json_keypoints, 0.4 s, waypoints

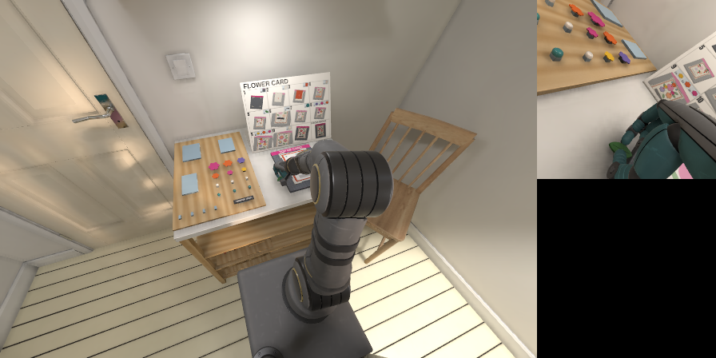R 459 -58 7, 4 1 -100, 97 25 4, 4, tips 15 25 91, 15 47 93, 6 37 57. Base. Head -18 50. Camera 13 135 579, 61 -20 -77, -31 -95 0
{"arm": {"points": [454.4, -59.4, 126.5, 447.8, -60.9, 6.1, 471.2, -54.8, 7.1], "thumb": [14.6, 24.9, 91.1], "index": [15.3, 46.6, 92.8], "middle": [5.6, 36.7, 56.8]}, "base": [0.0, 0.0, 0.000], "head": [-0.313, 0.873]}

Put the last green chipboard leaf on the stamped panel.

{"arm": {"points": [458.9, -66.7, 140.1, 454.4, -67.4, 19.8, 474.1, -63.8, 20.7], "thumb": [14.6, 27.6, 89.8], "index": [15.9, 42.7, 91.0], "middle": [5.6, 36.7, 56.3]}, "head": [-0.311, 0.873]}
